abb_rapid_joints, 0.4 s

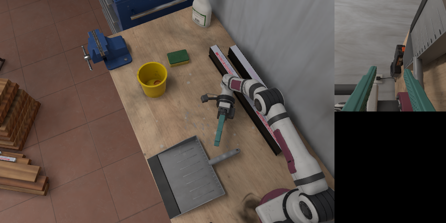R joints 5 77 63 -67 -164 10, 311 107 996, -77 63 -8, 4 -8 -100, 50. Camera 64 361 1907, 43 -13 -89, -40 -91 -5
MoveAbsJ [5.2,76.5,63.5,-66.9,-163.9,10.3], vmax, fine, tool0;
g_MoveTo 49.7;

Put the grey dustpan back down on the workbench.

MoveAbsJ [5.1,75.0,65.2,-67.0,-163.6,10.0], vmax, fine, tool0;
